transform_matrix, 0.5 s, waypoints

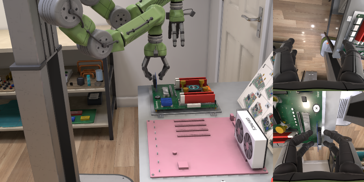R 338 103 84, -2 2 -100, -100 -7 1, 28, tips 18 -22 146, 18 22 146, -18 22 146, -18 -21 147. L 435 357 168, 0 0 -100, 13 -99 0, 126, tips 18 74 147, 18 -74 147, -18 -74 147, -18 74 147. Base. Camera 368 -1186 588, -8 91 -41, 100 7 -4
right matrix: 0.074 -0.997 -0.016 0.338 -0.997 -0.074 0.016 0.103 -0.017 0.014 -1.000 0.084; gripper: 0.028; thumb: 0.018 -0.022 0.146; index: 0.018 0.022 0.146; middle: -0.018 0.022 0.146; ring: -0.018 -0.021 0.147
left matrix: 0.991 0.132 -0.004 0.435 0.132 -0.991 -0.002 0.357 -0.004 0.002 -1.000 0.168; gripper: 0.126; thumb: 0.018 0.074 0.147; index: 0.018 -0.074 0.147; middle: -0.018 -0.074 0.147; ring: -0.018 0.074 0.147
base: 0.000 0.000 0.000

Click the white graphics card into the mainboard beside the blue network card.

right matrix: 0.073 -0.997 -0.015 0.374 -0.997 -0.073 0.002 0.015 -0.003 0.014 -1.000 0.114; gripper: 0.050; thumb: 0.018 -0.033 0.146; index: 0.018 0.033 0.146; middle: -0.018 0.033 0.146; ring: -0.018 -0.033 0.147
left matrix: 0.992 0.125 -0.003 0.435 0.125 -0.992 0.000 0.356 -0.003 0.000 -1.000 0.168
base: 0.000 0.000 -0.001
